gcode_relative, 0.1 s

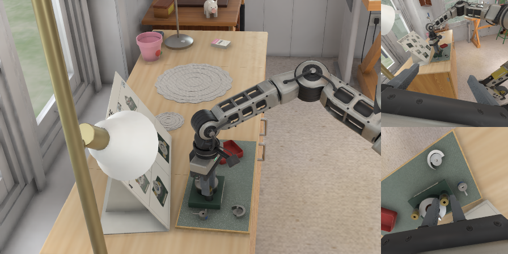R 532 -315 76, 0 0 -100, 40 91 0, 25. L 425 202 253, 5 -96 -27, -90 7 -44, 110. Base. Camera 487 714 1015, 7 -81 -58, -100 -4 -5

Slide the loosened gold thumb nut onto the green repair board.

T1 G91 G1 X0.2 Y0.2 Z0.5 A-0.1 B-0.1 C-12.4 S25.5
